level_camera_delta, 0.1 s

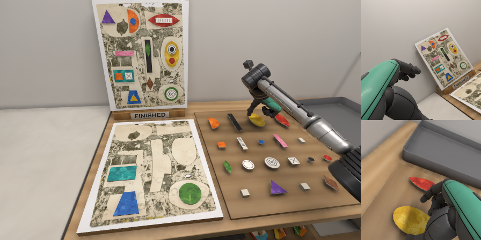R 328 364 566, -3 95 31, 100 0 7, 43, tips 15 7 124, 15 87 126, 6 43 75, -10 40 67, -21 39 60. L -401 118 129, 37 75 56, -15 64 -76, 96, tips 15 12 123, 21 -106 124, 4 -106 125, -13 -107 122, -28 -104 102. Base. Head -9 26. Camera 421, 2 58 81, 100 -3 0

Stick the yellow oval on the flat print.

R500507500500500500501t500500500i500500499m500500500r500499499l500500500 L500500500 B500500500
